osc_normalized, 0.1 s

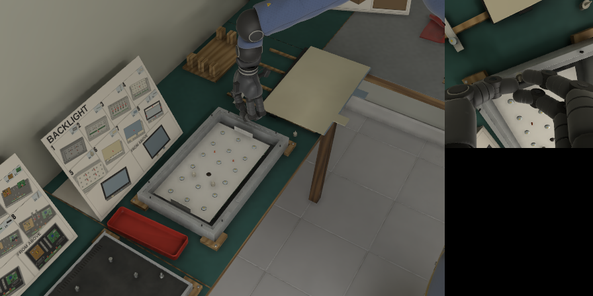R 865 -333 72, 0 0 -100, -91 42 0, 0, tips 0 -12 160, 15 14 163, -15 2 157. Base. Camera 235 790 1304, 37 -57 -74, -84 -54 0

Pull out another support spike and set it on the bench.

[-0.019, -0.089, -0.012, -0.012, -0.007, 0.166, 1.00, 0.000, 0.000, 0.000, 0.000, 0.000, 0.000, 0.000, 0.000, 0.000, 0.000, 0.000, 0.000]
